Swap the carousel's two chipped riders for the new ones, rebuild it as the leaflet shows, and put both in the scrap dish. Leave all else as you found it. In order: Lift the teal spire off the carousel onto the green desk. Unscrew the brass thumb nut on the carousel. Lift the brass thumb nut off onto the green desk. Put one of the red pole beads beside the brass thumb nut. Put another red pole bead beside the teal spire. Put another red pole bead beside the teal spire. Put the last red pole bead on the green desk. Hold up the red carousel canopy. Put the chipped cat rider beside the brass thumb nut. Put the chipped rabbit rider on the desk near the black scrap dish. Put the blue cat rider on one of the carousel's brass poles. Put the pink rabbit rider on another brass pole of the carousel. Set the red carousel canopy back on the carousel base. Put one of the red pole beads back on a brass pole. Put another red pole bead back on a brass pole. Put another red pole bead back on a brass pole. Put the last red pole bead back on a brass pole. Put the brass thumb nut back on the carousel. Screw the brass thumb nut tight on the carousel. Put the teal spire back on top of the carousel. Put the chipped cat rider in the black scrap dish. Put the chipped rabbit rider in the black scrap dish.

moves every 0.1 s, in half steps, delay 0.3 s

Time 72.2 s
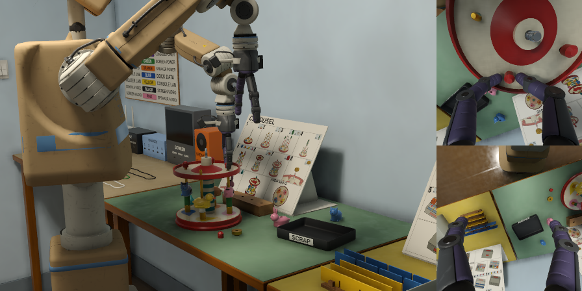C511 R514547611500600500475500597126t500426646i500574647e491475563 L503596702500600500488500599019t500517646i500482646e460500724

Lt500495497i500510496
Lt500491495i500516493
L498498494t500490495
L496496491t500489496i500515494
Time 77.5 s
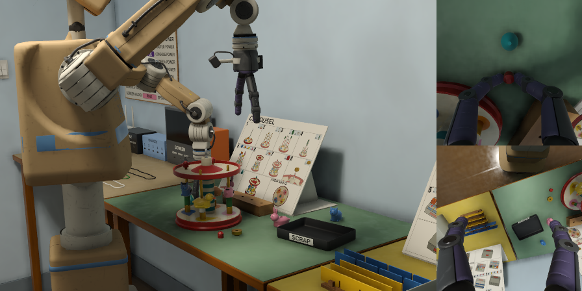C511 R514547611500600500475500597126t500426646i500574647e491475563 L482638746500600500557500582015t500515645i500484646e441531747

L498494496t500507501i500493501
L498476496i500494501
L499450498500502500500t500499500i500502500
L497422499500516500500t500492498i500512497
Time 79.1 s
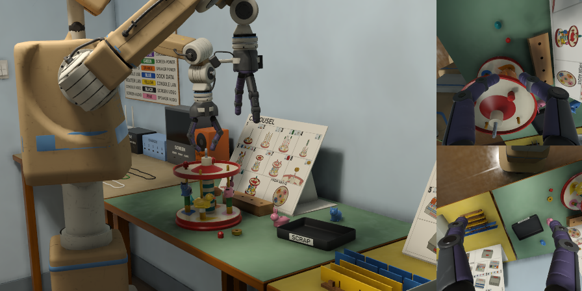C511 R514547611500600500475500597126t500426646i500574647e491475562 L487589734501600500596499529030t500523646i500477646e437501747

hold
hold
hold
L501518497e508506494
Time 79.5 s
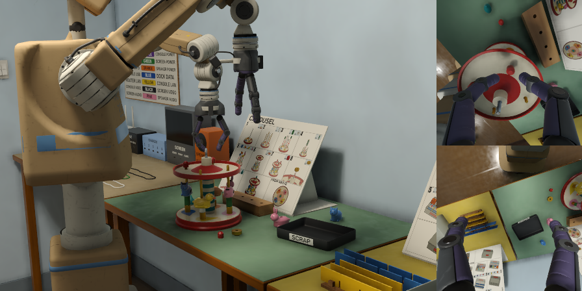C511 R514547611500600500475500597126t500426646i500574647e491475563 L491588722500600500599500511030t500523646i500477646e444500742

L503536497
L501536497
L498528496
L498516496
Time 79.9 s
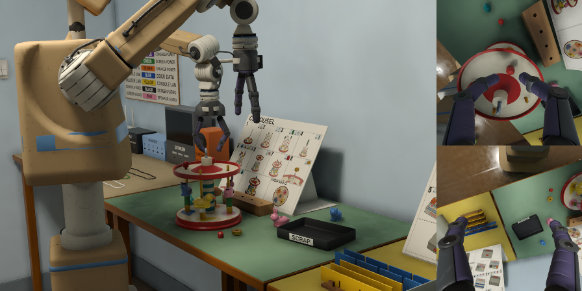C511 R514547612500600500475500597126t500426646i500574647e491475563 L491589722500600500599500511030t500523646i500477646e445500741

hold
hold
L497496497
Lt500495500i500504501
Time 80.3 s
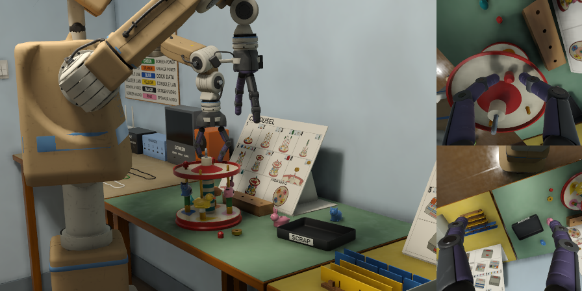C511 R514547612500600500475500597126t500426646i500574647e491475563 L491596722500600500599500511030t500523646i500477646e446504741

hold
Lt500495500i500504500
Lt500495500i500506500
Lt500495500i500506500
Lt500495500
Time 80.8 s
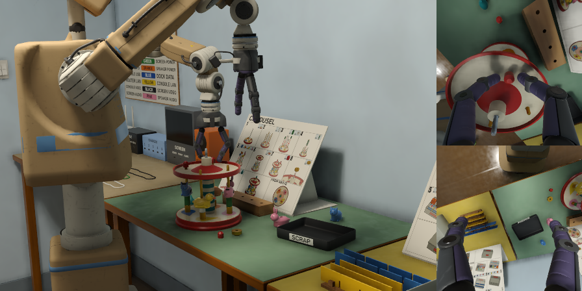C511 R514547612500600500475500597126t500426646i500574647e491475563 L491596722500600500599500511023t500519646i500480647e446504741

Lt500494500i500506500
Lt500497499i500505498
Lt500493497i500512495
Lt500490495i500518492
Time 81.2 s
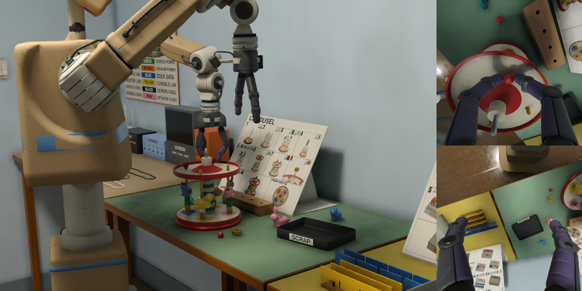C511 R514547611500600500475500597126t500426646i500574647e491475563 L491596722500600500599500511014t500515647i500484647e446504741

Lt500489495
L503496497t500488495i500518493
L508496494
L508496494
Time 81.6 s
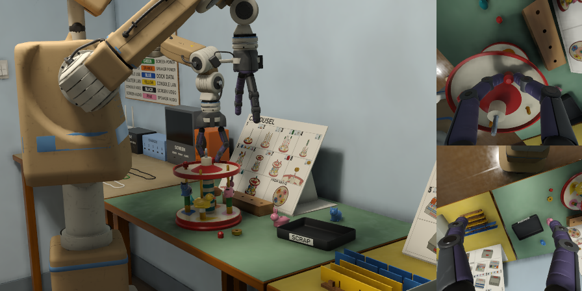C511 R514547612500600500475500597126t500426646i500574647e491475563 L491596722500600500599500511012t500514646i500485647e446504741

L507496495
L503494497
L501492497
L500490496
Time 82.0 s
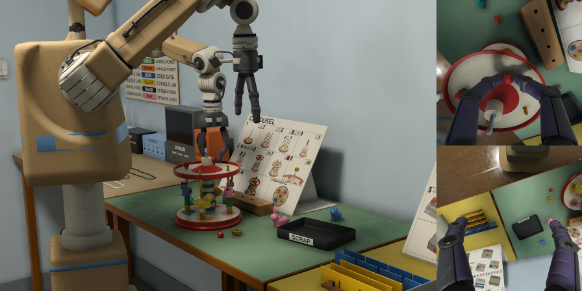C511 R514547612500600500475500597126t500426646i500574647e491475563 L493596722500600500599500511011t500513646i500485647e448504740

L500488496
L497486497
L491490499
L489494500
L489496500
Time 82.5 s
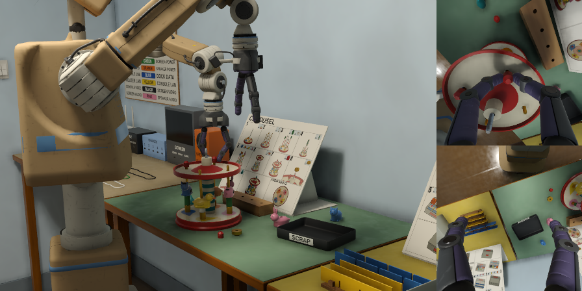C511 R514547612500600500475500597126t500426646i500574647e491475562 L493595721500600500599500511011t500512646i500485647e447503740

hold
L495496498
hold
hold
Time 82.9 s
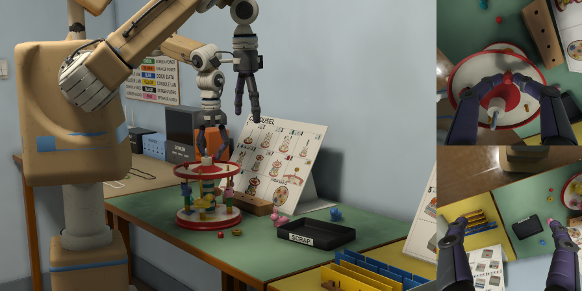C511 R514547611500600500475500597126t500426646i500574647e491475563 L492595722500600500599500511011t500513646i500485647e446503741

L497480499
L493466503
L476466515
L458476529
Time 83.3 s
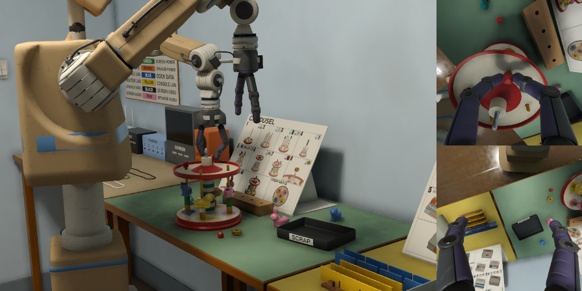C511 R514547611500600500475500597126t500426646i500574647e491475563 L491595722500600500599500511011t500513646i500485647e446503741

L439492545
L427508554
L434532549
L443554539
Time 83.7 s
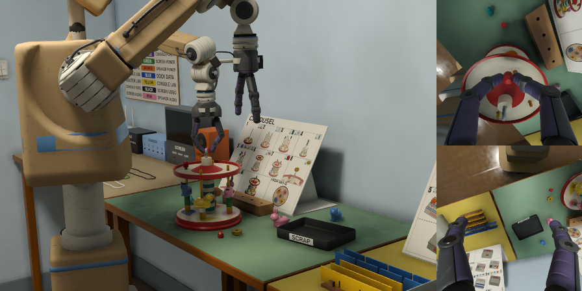C511 R514547611500600500475500597126t500426646i500574647e491475563 L487589725500600500599500511011t500513646i500485647e440500745

L456572529500502500500e474536520
L469582519500502500500e486544514
L479590513e499558509
Re500502504 L486594508e504564505
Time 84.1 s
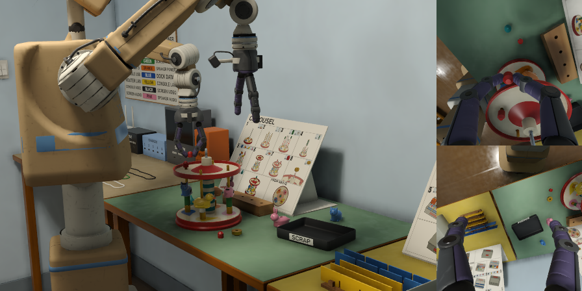C511 R514547612500600500475500597126t500426646i500574647e491475562 L471598737500600500599500511011t500513646i500485647e425508755

L489594505
L493592503
L497580499501502497500
L498564496e508548492
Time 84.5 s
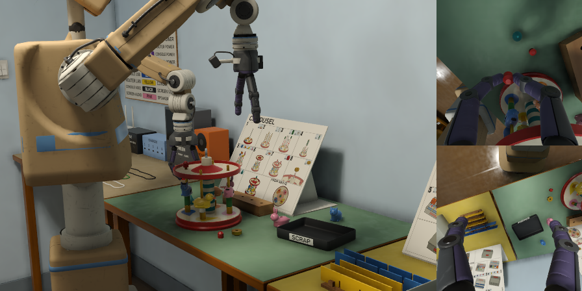C511 R514547611500600500475500597126t500426646i500574647e491475562 L467616740499600500599501510011t500513646i500485647e425517756

L498542496e502538495
L497526499e507520495
L499508498
hold
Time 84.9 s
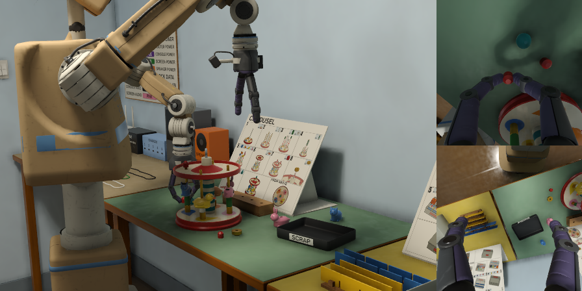C511 R514547611500600500475500597126t500426646i500574647e491475562 L467635741500600500600501510011t500513646i500485647e428528754

hold
L499496498500500500500
hold
hold
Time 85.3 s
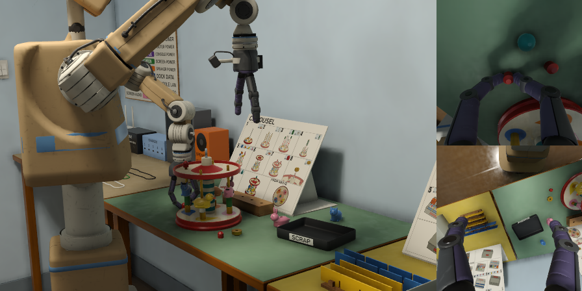C511 R514547611500600500475500597126t500426646i500574647e491475563 L466638741500600500600500510011t500513646i500485647e429531754

hold
Lt500491496i500516493
Lt500496499i500507498
Lt500501500i500499500
Lt500502500i500497500
Lt500504500i500495500
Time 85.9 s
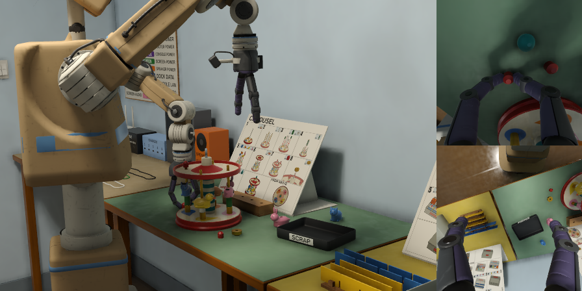C511 R514547612500600500475500597126t500426646i500574647e491475563 L466638741500600500600500510011t500513646i500485647e429530754

Lt500510499i500491499
Li500491500
Lt500505500i500495500
Li500499500
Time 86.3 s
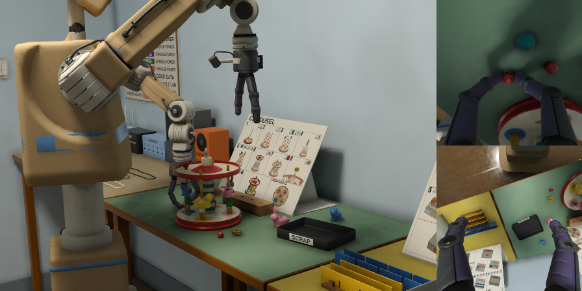C511 R514547611500600500475500597126t500426646i500574647e491475563 L467638741500600500600500510016t500516646i500483647e429530754

L498478496i500502500
L498454496
L499428498500486500500i500501500
L499406498500470500500
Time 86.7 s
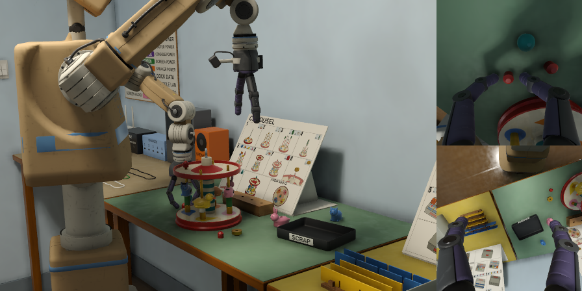C511 R514547612500600500475500597126t500426646i500574647e491475563 L467638741500600500600500510032t500524646i500475647e429530754

L500394496500460500500
L499388492500456500500
L500392478499456503500e497448499
L502398464499458503500e513438490
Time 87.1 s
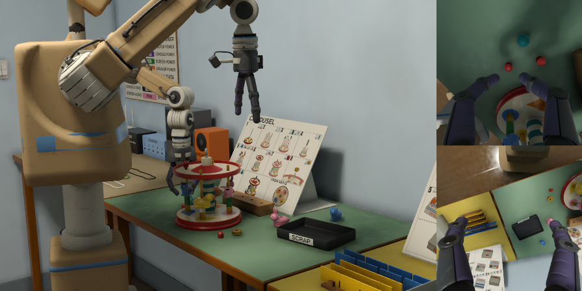C511 R514547612500600500475500597126t500426646i500574647e491475563 L467624741501600500598499520030t500523646i500477647e424524756

L508410442501458502500e529432481
L510424424499458503500e542434471
L510440409499456503500e552434463
L509462403499458503500e560450457
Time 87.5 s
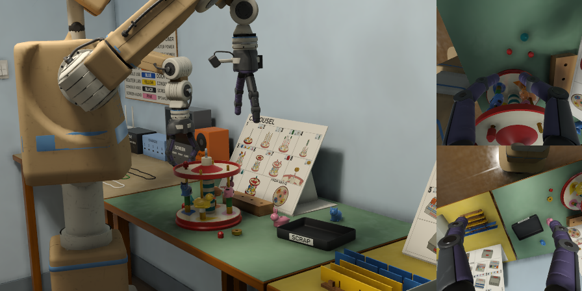C511 R514547612500600500475500597126t500426646i500574647e491475562 L467601737502600500586499551030t500523646i500477647e421512757

L509480414499466503500e557470461
L507490434498474501500
L501496461498484501500
L499496483
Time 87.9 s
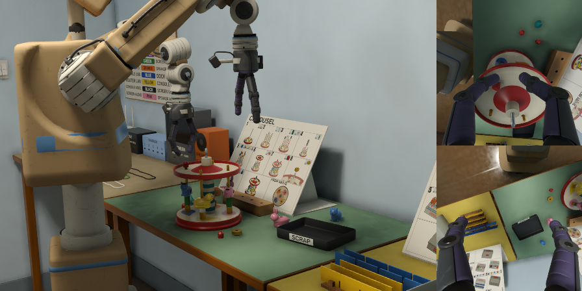C511 R514547611500600500475500597126t500426646i500574647e491475563 L470588719501600501566499575030t500523646i500477647e431499750

hold
hold
L497518499
L497538499500502500500
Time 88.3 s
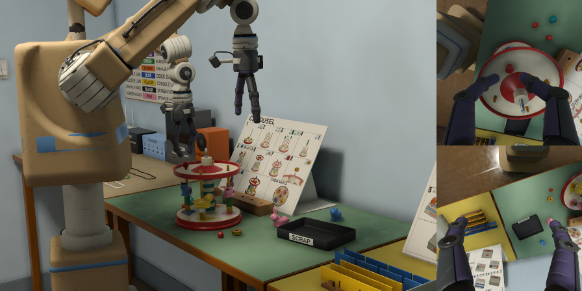C511 R514547611500600500475500597126t500426646i500574647e491475563 L471587710500600500556500583030t500523646i500477647e437497746

L499538498
L499528498
L497514497
L497502497
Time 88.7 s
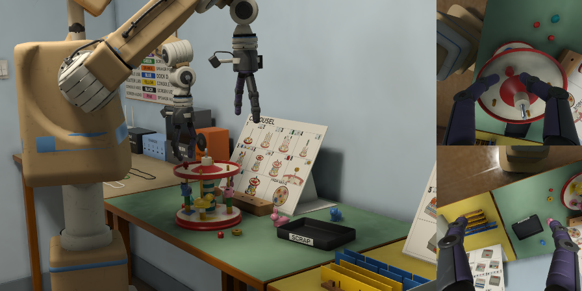C511 R514547611500600500475500597126t500426646i500574647e491475563 L471593710500600500556500583030t500523646i500477647e439501746

hold
hold
Lt500495500i500505500
hold
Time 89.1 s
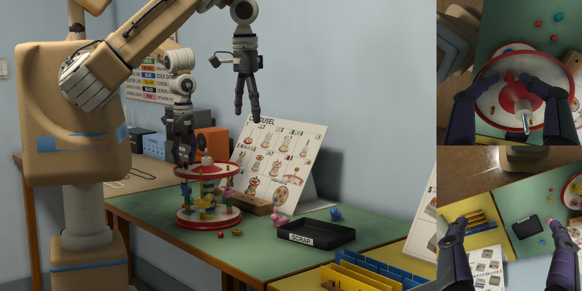C511 R514547612500600500475500597126t500426646i500574647e491475563 L471596710500600500557500582030t500523646i500477647e440503746

Lt500494500i500505500
Lt500494500i500505500
Lt500495500i500505500
Lt500494500i500505500
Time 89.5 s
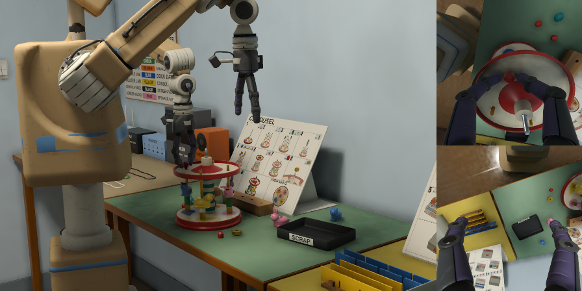C511 R514547611500600500475500597126t500426646i500574647e491475563 L471596710500600500556500583022t500519646i500481647e440503746

Lt500499499i500502499
Lt500495498i500507497
Lt500491496i500514494
Lt500488495i500517493
Lt500489495
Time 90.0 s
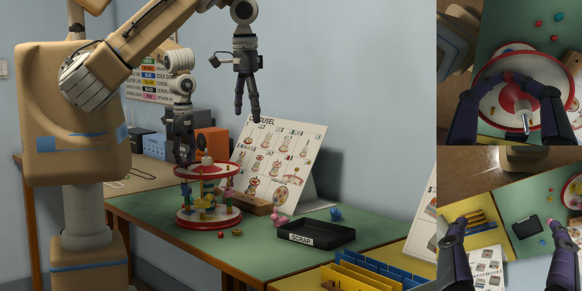C511 R514547611500600500475500597126t500426646i500574647e491475563 L471596710500600500556500583014t500514647i500484647e440503746

L501496502
L500496506
L501496508
L500496506
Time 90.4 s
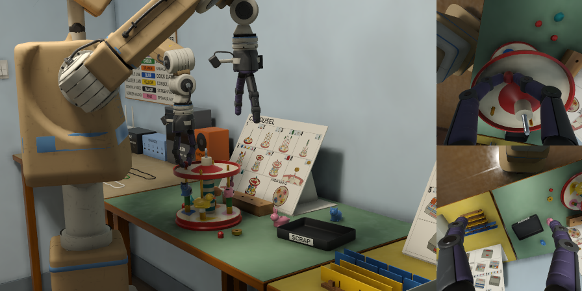C511 R514547612500600500475500597126t500426646i500574647e491475563 L471596710500600500556500583012t500513646i500485646e440503746

L499494503
hold
L499490498
L499488498
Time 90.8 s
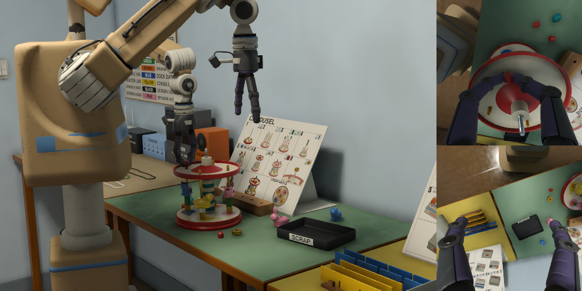C511 R514547611500600500475500597126t500426646i500574647e491475563 L471596712500600500557500582012t500513646i500485646e438503747

L498490494
L496494491
L495494489
L495494489
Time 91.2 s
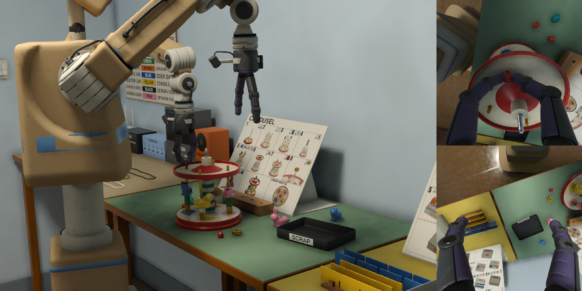C511 R514547611500600500475500597126t500426646i500574647e491475563 L471595712500600500557500582011t500513646i500485646e438502747

hold
L498496494
hold
hold
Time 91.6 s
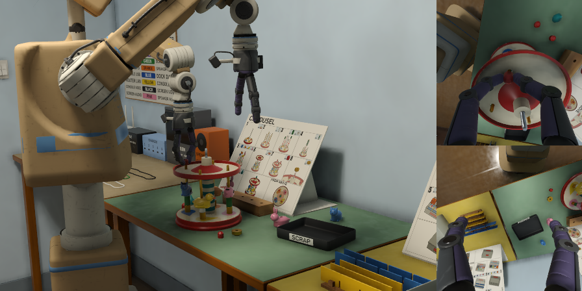C511 R514547612500600500475500597126t500426646i500574647e491475563 L471595710500600500556500583011t500513646i500485646e439502746

L497478499
L493462505
L476466525
L458482546e443496530
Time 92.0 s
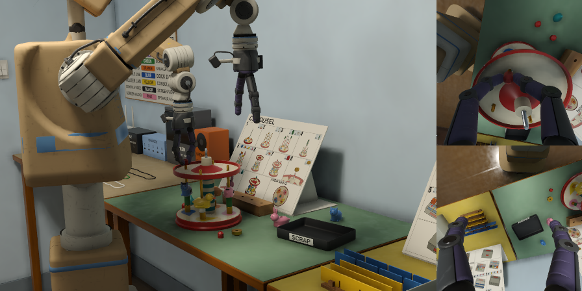C511 R514547612500600500475500597126t500426646i500574647e491475563 L471594710500600500557500582011t500513646i500485646e439502746

L447506559
L445528564
L453558554
L464582539
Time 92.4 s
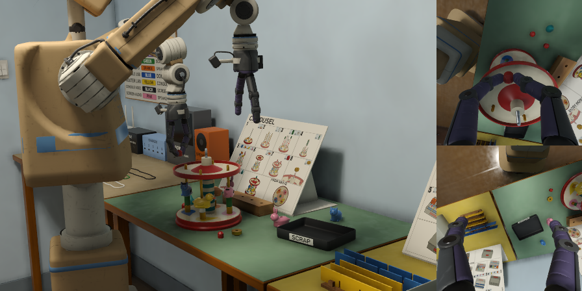C511 R514547611500600500475500597126t500426646i500574647e491475563 L465589718501600500557500583011t500513646i500485646e430499750

L478596525
L486602514e505564507
Re500500504 L493602505e513568501
L496604500
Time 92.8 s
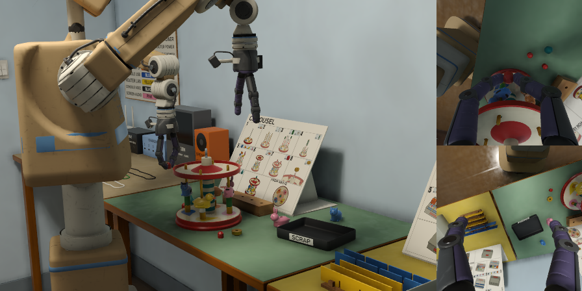C511 R514547612500600500475500597126t500426646i500574647e491475563 L456604729500600499556501583011t500513646i500485646e418509757

L498592496
L498578496e516550491
L500554496e510542492
L500530496e507522495
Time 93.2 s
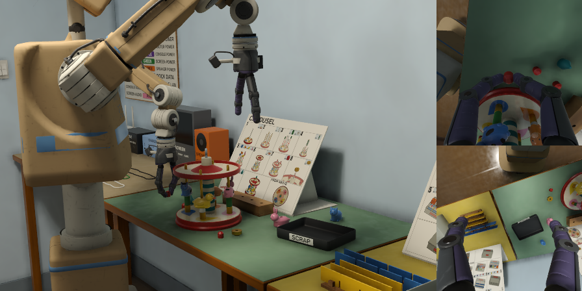C511 R514547612500600500475500597126t500426646i500574647e491475562 L454627731499600500556501583011t500513646i500485646e421523758

L498512496
hold
hold
Lt500492497i500512495
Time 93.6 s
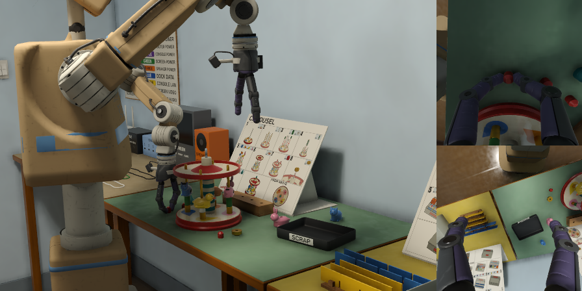C511 R514547612500600500475500597126t500426646i500574647e491475562 L454638730500600500556500583011t500513645i500485646e424531756

Lt500497499i500504499
Lt500501500i500499500
Lt500503500i500497500
Lt500505500i500495500
Lt500509500i500492500
Lt500510500i500491500
Lt500510501i500492501
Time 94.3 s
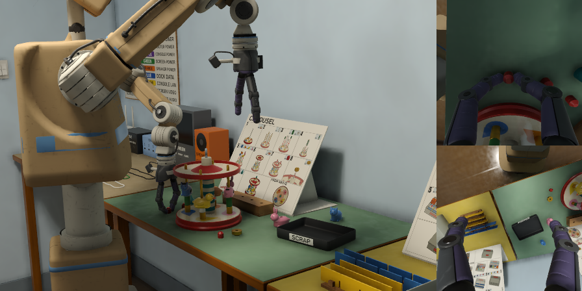C511 R514547611500600500475500597126t500426646i500574647e491475563 L454638730500600500556500583015t500515646i500483646e423531756

L498494496i500494501
L498472496
L499446498t500495499i500507499
L501418497t500489497i500515496
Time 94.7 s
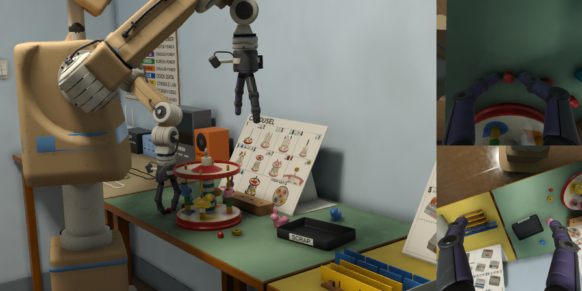C511 R514547612500600500475500597126t500426646i500574647e491475563 L454638730500600500556500583034t500526646i500475646e423531756

L502400495t500497499i500503499
L508392492t500495499i500507498
L512390488t500504502i500494502
L519388483e513438495
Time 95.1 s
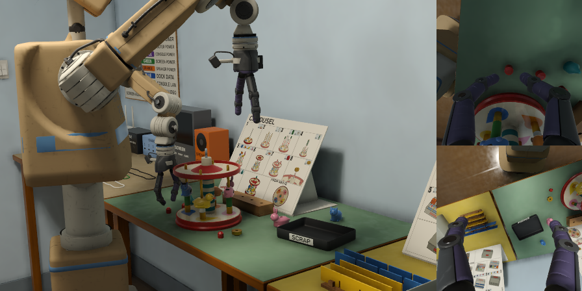C511 R514547612500600500475500597126t500426646i500574647e491475563 L455628730501600500556500583026t500522645i500479646e420526758

L527392476e530422483
L536400467e539414475
L545406462e547414463
L559416454e558420452
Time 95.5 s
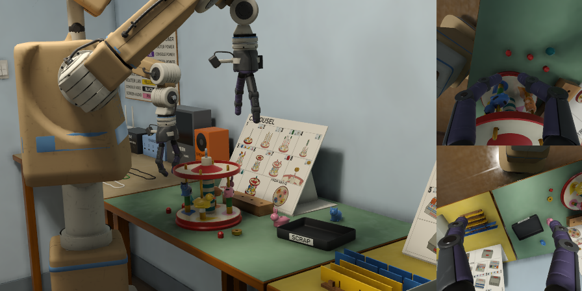C511 R514547612500600500475500597126t500426646i500574647e491475563 L457604728501600500556499583026t500522646i500480646e418515758

L568432445e566434444
L576448438e573452437
L576464438e573470437
L563480448
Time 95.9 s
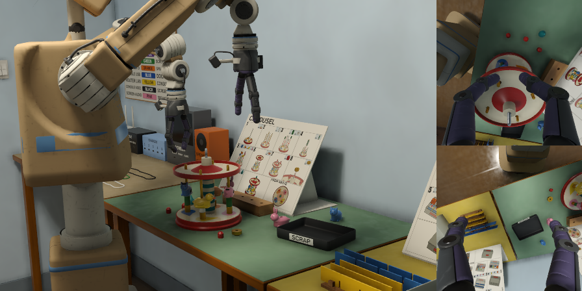C511 R514547611500600500475500597126t500426646i500574647e491475563 L468584721501600500556500583030t500524646i500477646e428497751

L545490462
L523496477
hold
hold
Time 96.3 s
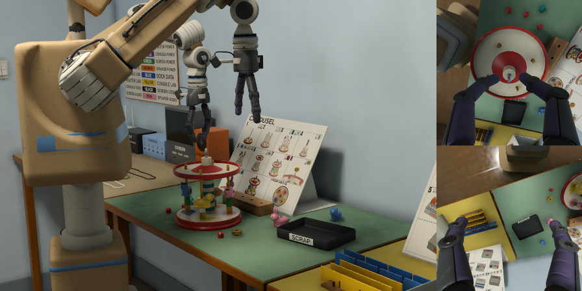C511 R514547611500600500475500597126t500426646i500574647e491475563 L485576708500600500556500583030t500524646i500477646e444489736

L497498499
L499502498t500506500i500494500
L497518499t500508500i500492500
L497538499
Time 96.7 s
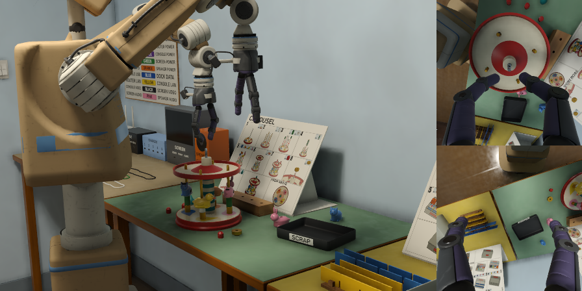C511 R514547611500600500475500597126t500426646i500574647e491475563 L487576706500600500557500582030t500524646i500477646e445489735

L497558499
L497564499
L497554499
L497532499
